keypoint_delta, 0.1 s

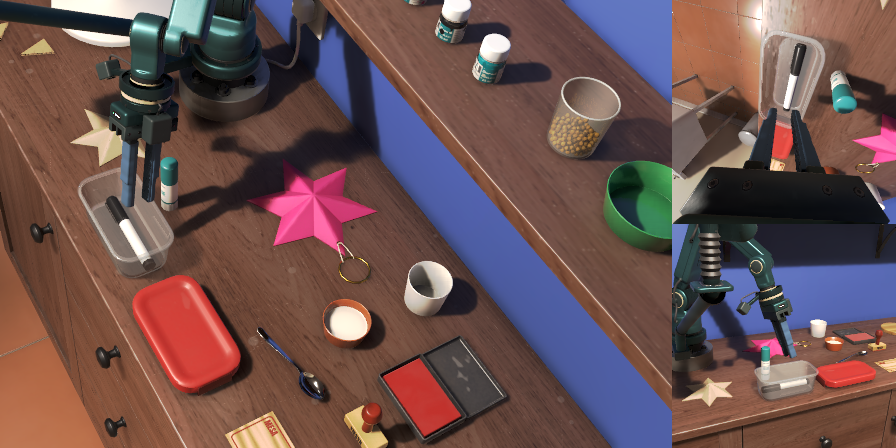R -132 1028 828, -5 94 -35, 77 26 58, 21. Camera 1932, 11 78 61, 99 -13 0

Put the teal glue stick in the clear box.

R534495488465495499489512537
